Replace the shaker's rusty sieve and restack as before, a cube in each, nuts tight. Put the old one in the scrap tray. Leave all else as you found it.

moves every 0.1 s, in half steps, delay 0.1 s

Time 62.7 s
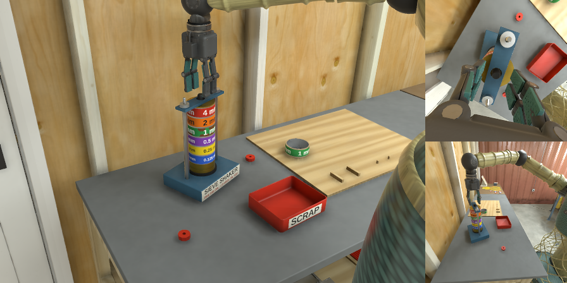C528 R492601517500600500579500439050e603529474

R501526497
R499512498e500510504
R499504498e500508504
hold
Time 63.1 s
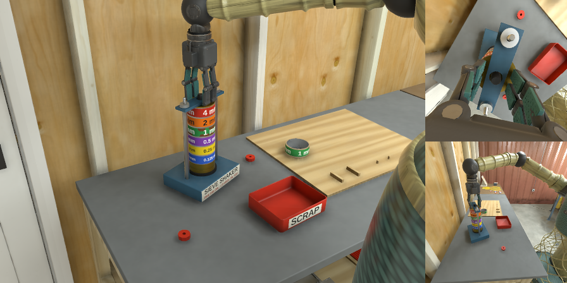C528 R492606517500600500579500439050e603531475

hold
R500498500500500500479
hold
hold
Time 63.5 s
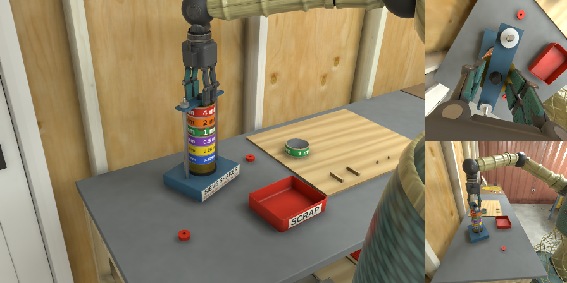C528 R492606517500600500579500439045e603532475

R499500498
R499498498
R499490498
R500478500500500500490
R500470500
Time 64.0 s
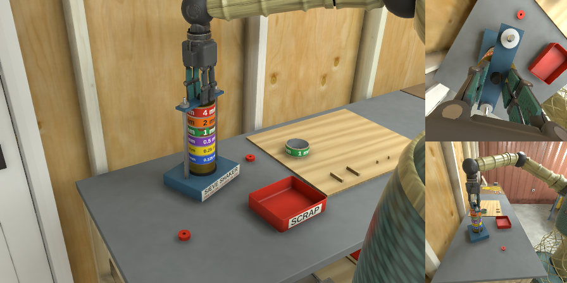C528 R492605517500600500579500439036e603531475

R499470498
R499472498
R499472498
R496470493
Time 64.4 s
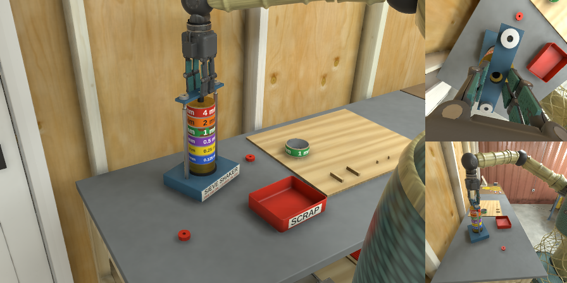C528 R492599517500600500579500438036e603529473

R493468483e497490495
R487474471
R481486460
R478494453
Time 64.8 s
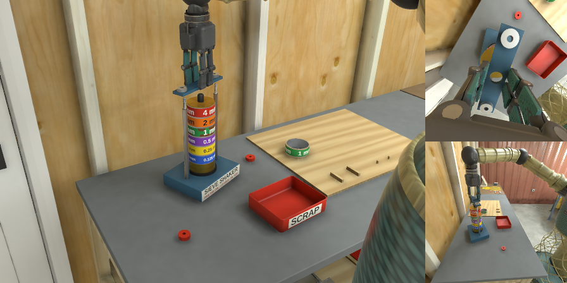C528 R490593513500600500579500439036e603526472

R478496453
R478498453
R478498453e487494493
R478498453e487494493
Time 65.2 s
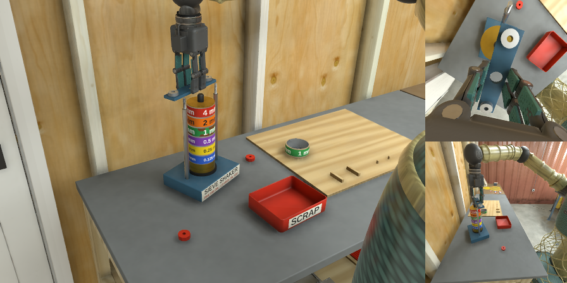C528 R485593503500600500579500439036e600523469

R479498455e486492491
R478498453e486490491
R478500453e484492490
R479500455e484490490
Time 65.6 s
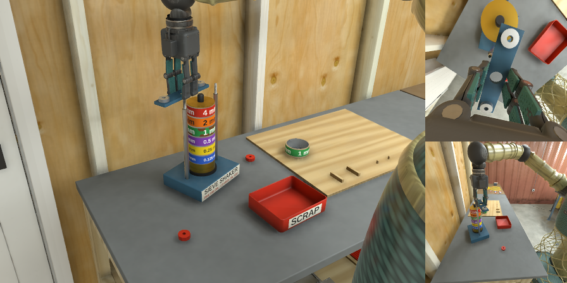C528 R480592493500600500579500439036e597521468

R479498455e484492490
R478498453
R478500453
R478502453
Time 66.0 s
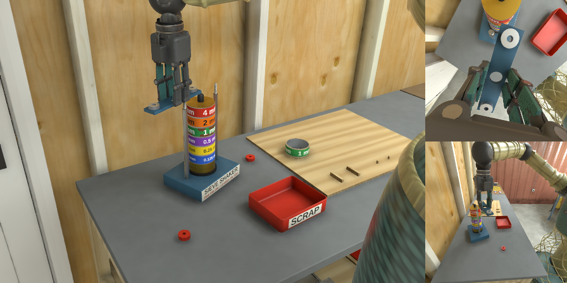C528 R476593483500600500579500439036e593519465

R478506453
R479514457
R481520460e482504496
R484530465e482510500
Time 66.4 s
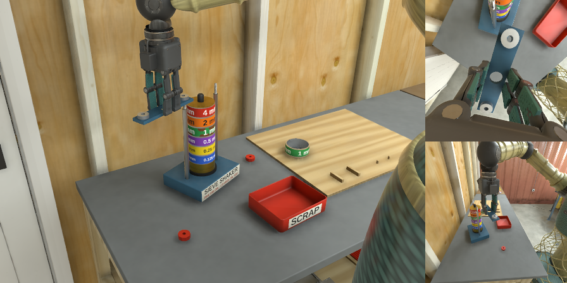C528 R471595473500600500579500438036e589517463

R487538471e483512502
R491542478e486514503
R493544486e488514504
R496548493e490518507
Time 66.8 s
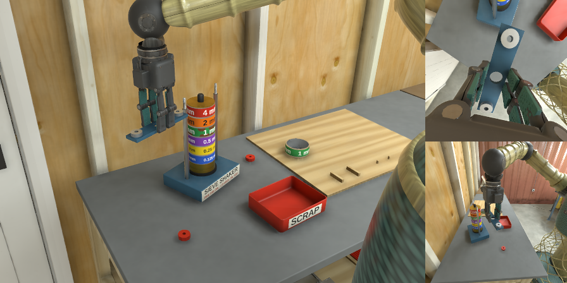C528 R468603467500600500579500438036e585520463

R498550496e491520509
R499550498e493520508
R502550499e493520508
R502550499e493520508
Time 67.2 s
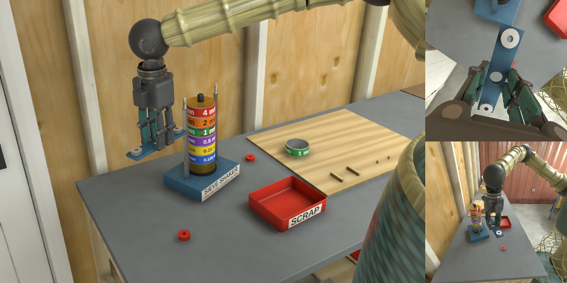C528 R467614466500600500579500439036e583524464

R500548500e491520509
R499548498e491520509
R499548498e490522507
R500550500e490522507
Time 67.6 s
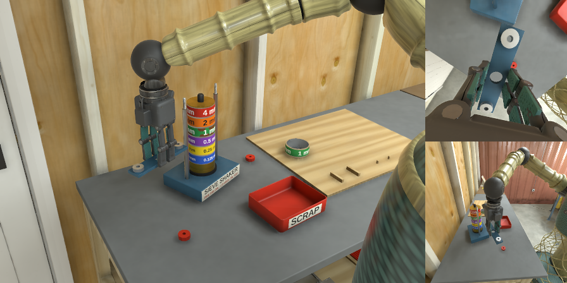C528 R467625466500600500579500438036e581529466

R500548500e490522507
R502548499e490522507
R502550499e490524507
R500548500e489524506
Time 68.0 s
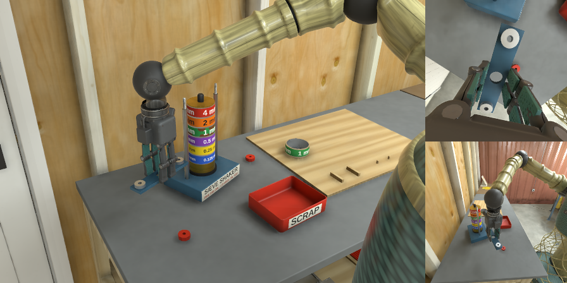C528 R467636466500600500579500438036e579534468

R499550498e489524506
R499550498e489524506
R502548499e489524506
R502550499e489526506
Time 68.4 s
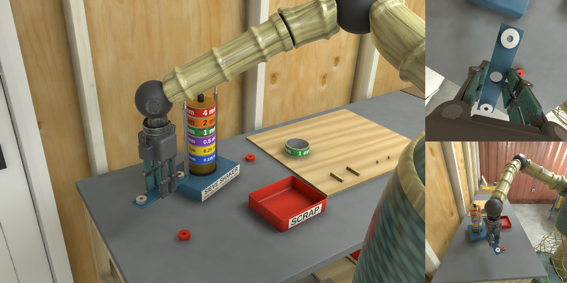C528 R467647466500600500579500438036e576539469

R500548500e488524504
R500548500e487526505
R500550500e488526504
R500548500e488526504
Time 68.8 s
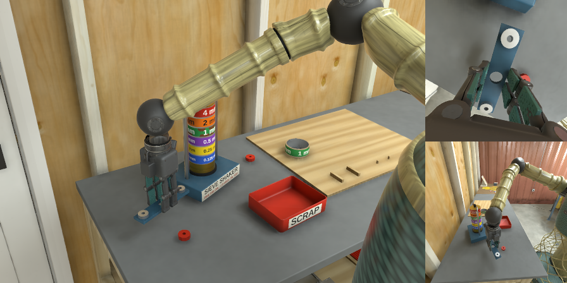C528 R467658466500600500579499438036e574545470

R499546498e490524503
R499538498e489520501
R502528499e492518502
R502520499
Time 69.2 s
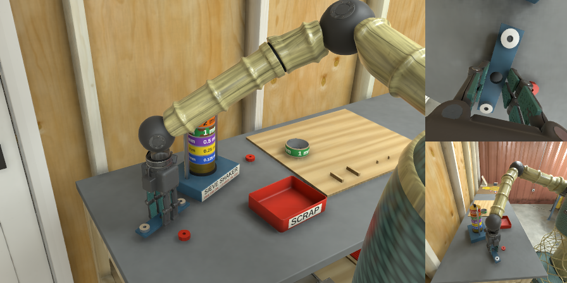C528 R467669466500600500579500438036e571551471

R502518499
R499510498
hold
hold
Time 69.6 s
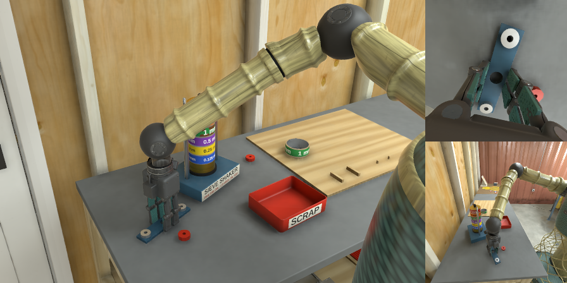C528 R467672466500600500579500438036e570553471

hold
R500500500500500500540
R500498500500500500540
R500498500500500500540
R500494500500500500540
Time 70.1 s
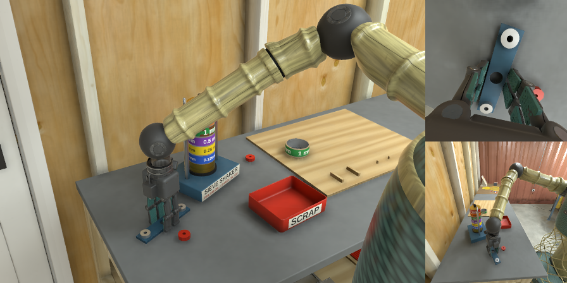C528 R467672466500600500579500438050e570553471

R500478500500500500524
R500454500
R500424500500496500500e521458496
R500400500500492500500e527450495
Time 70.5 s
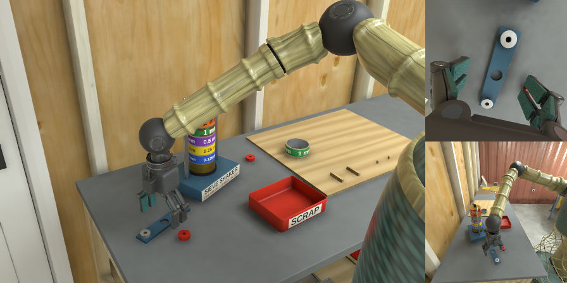C528 R467665466500600500579500439098e573547471

R500384500500490500500e530446493
R500378500500490500500e529446491
R499376498500488500500e528444488
R500376500499488498500e525448487
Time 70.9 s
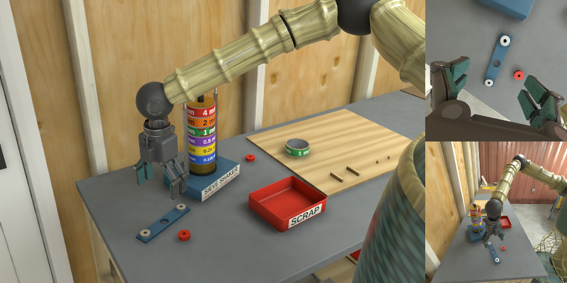C528 R467643466500600500583500444098e578538469

R501374502499488498500e524450485
R500376504500488500500e521454484
R507382517500488500500e528460488
R517388536499488498500e532466492
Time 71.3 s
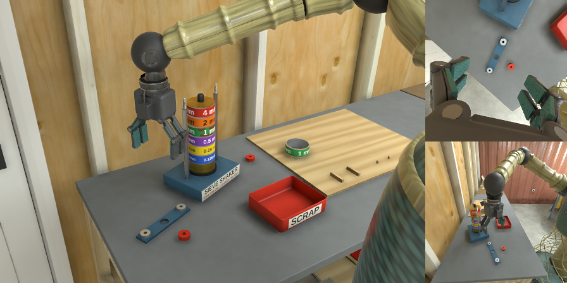C528 R468616466500600500588500452098e584526466

R531408563499488498500e538480503
R541434587500488500500e543496513
R548462604500490500500e544510520
R551484611500490500500e542520523
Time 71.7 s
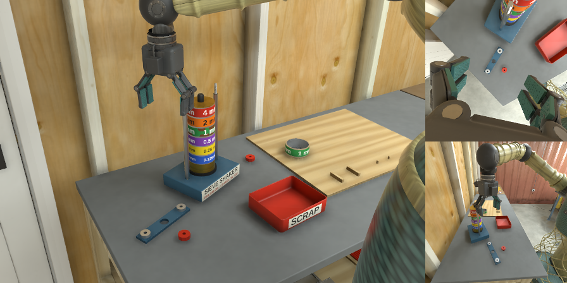C528 R474595479500600500592500461098e592522467

R552498613502488499500e538526525
R554502612502488499500e533526524
R548506599500490500500e526526520
R539510583502490499500e518524518
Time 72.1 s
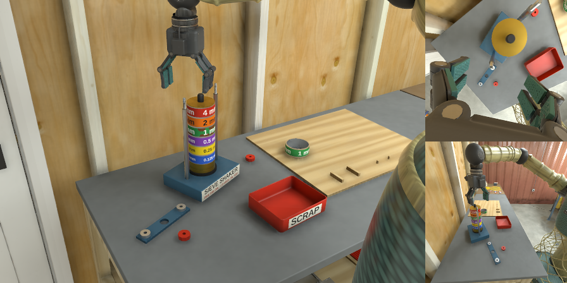C528 R485593503500600500595500469098e601527472

R526522554
R512530528502498499500
R505522509
hold
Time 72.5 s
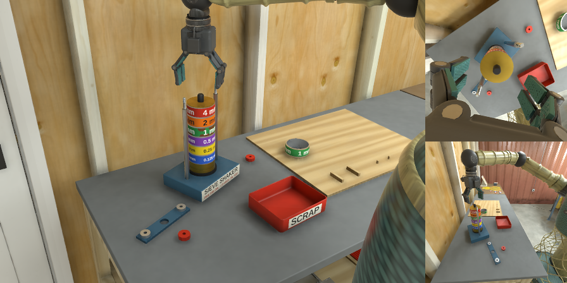C528 R491597517500600500596500473098e604532475

hold
hold
R497514499
R497530499
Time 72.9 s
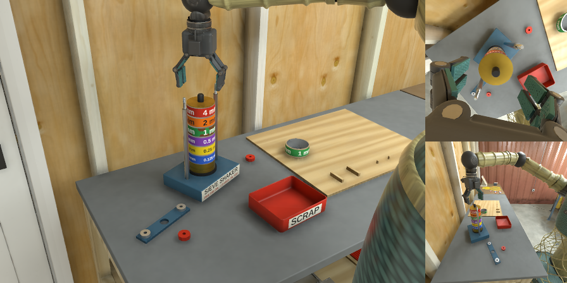C528 R492598517500600500596500473098e604532475

R499542498
R500544500
R502544499e501524511
R500542500
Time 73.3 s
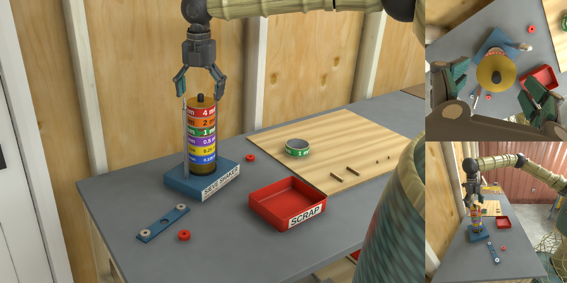C528 R491606517500600500596500473098e604534476

R500544500
R499544498
R499538498
R499528498
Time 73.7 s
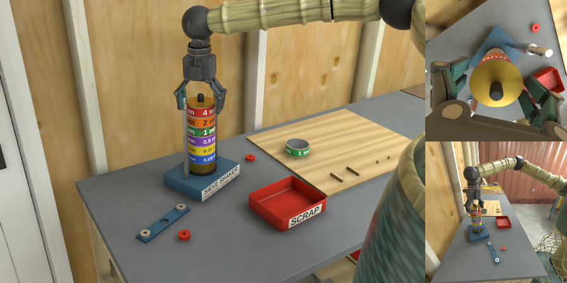C528 R491616517500600500596500473098e604539478

R499518498
hold
hold
hold
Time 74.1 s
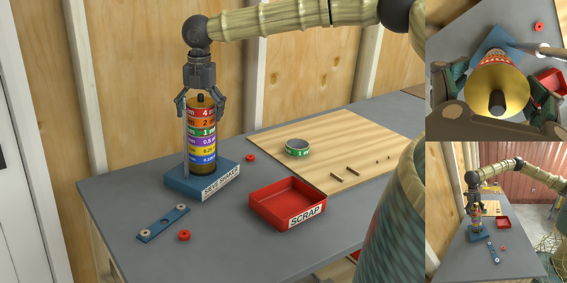C528 R491620517500600500596500473098e603540479

R502498499500500500474
hold
R500500500
hold
hold
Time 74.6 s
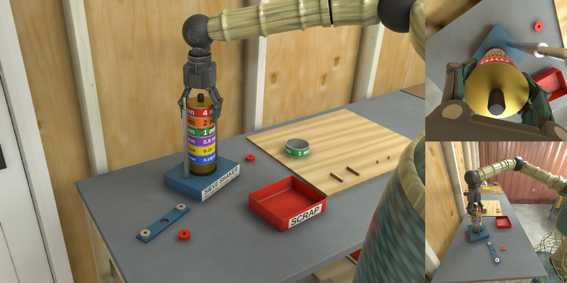C528 R492620517500600500596500473077e603540479

R500500500500500500493
R500494500
R498482501e502498499
R503468496500500500504e506492499
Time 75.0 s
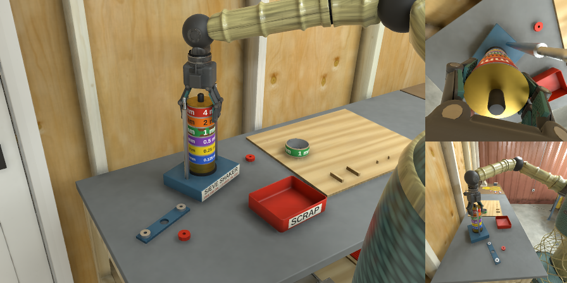C528 R492620517500600500596500473077e604540479

R511460490
R523464479
R536478470
R553492459
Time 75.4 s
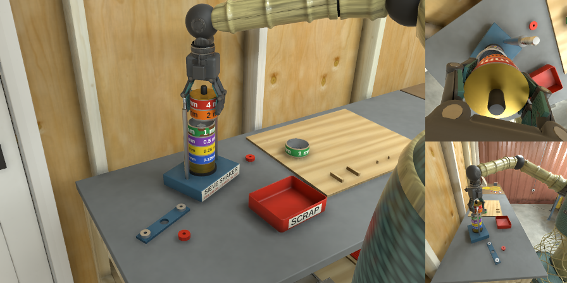C528 R495613514500600501596500473077e607537478

R569496446e579482499
R578496434e589482498
R580496424e587478493
R551498417e556478491
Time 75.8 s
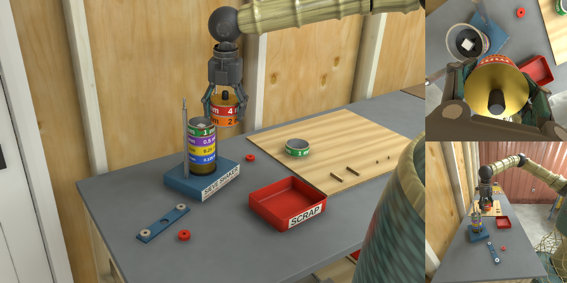C528 R510613501499600501596501473077e624532477

R504504405e511480490
R470518403e471486492
R457540410
R460562424
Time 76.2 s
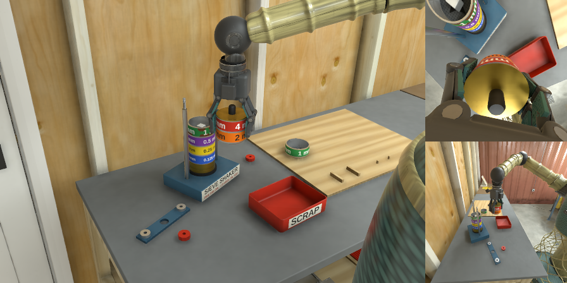C528 R511616482500600501596500473077e628528475

R468580440e451524510
R476594454e456536514
R482602466e458540515
R488604477e461544516
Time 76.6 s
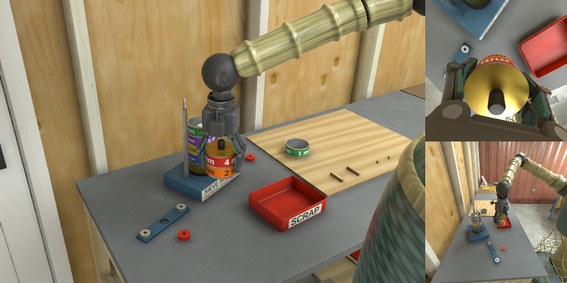C528 R505635470501600500596500473077e617532477

R493604483e465548516
R494600489e467550515
R497592495e472546512
R499570498e480534508
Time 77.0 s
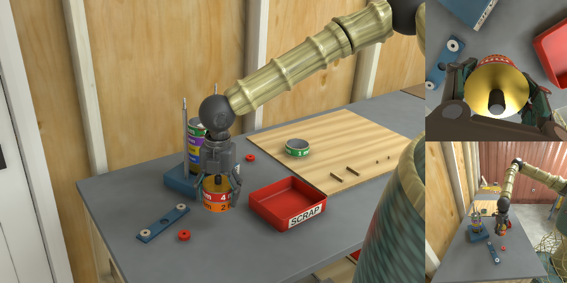C528 R503657467501600500596499473077e609542480

R502546499e488524506
R502528499
R500520500
R500512500
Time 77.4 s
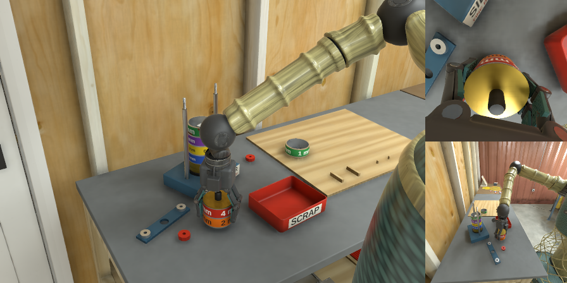C528 R503668466500600500596500473077e605548482

R500504500
hold
hold
R499498498500498500521
hold
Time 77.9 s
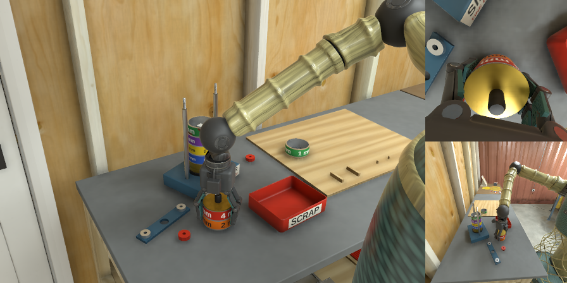C528 R503669467500600500596500473077e604549482

R499496498500500500500
R500494500
R500480500
R500458500
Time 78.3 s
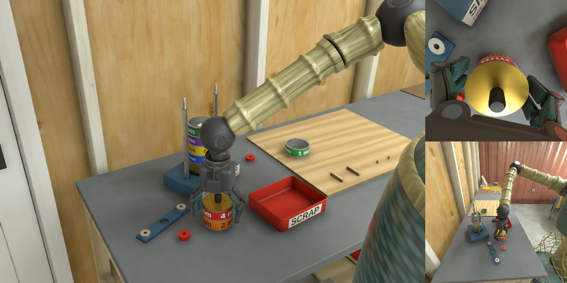C528 R503668466500600500597500474098e605549482

R500428500e523466492
R500406500e530458489
R502390504e533450485
R506382511e536446483
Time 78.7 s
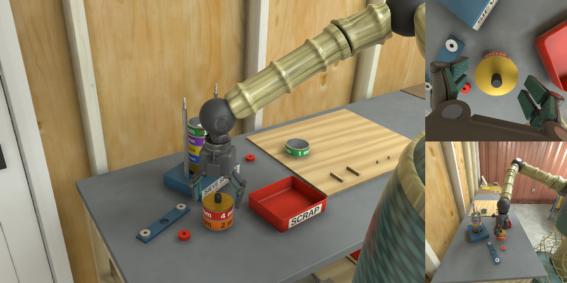C528 R503654467500600500596500474098e609541480

R512384523e544450484
R520392539e549460486
R532412562e554476492
R540430581e557490497
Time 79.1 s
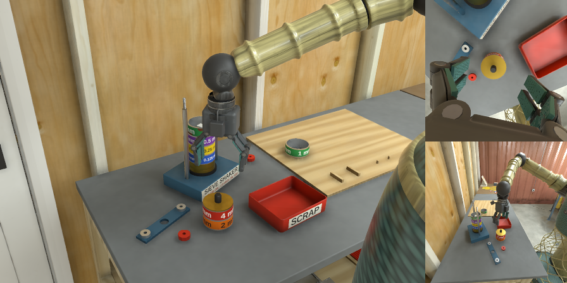C528 R506629472500600500597500474098e619531476

R542458598e552504504
R535484606e533514507
R494498605e488524511
R447500593e440528511
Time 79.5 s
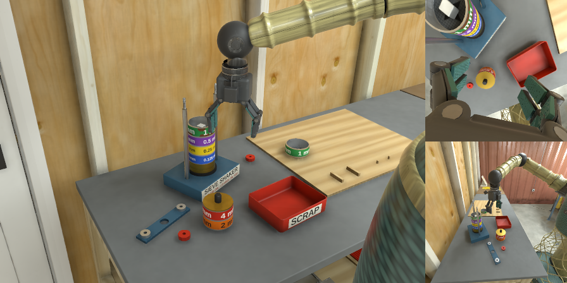C528 R514619492500600500597500474098e630531477

R418500581e412526508
R414502568e405526504
R429502551e420524502
R448504539
